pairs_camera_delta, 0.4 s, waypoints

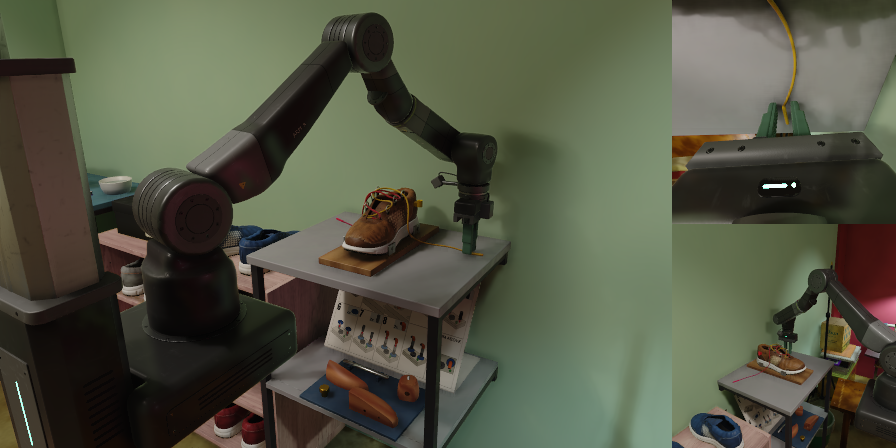R 309 53 1191, 2 95 31, 54 -27 80, 19. Base. Camera 1253, -3 -95 -32

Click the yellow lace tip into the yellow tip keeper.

position x=+2 y=+7 z=+3 rotation rx=+0.0 ry=+1.7 rz=+0.6 grip=-19 | base forward=+0 left=+0 turn_left=+0.0
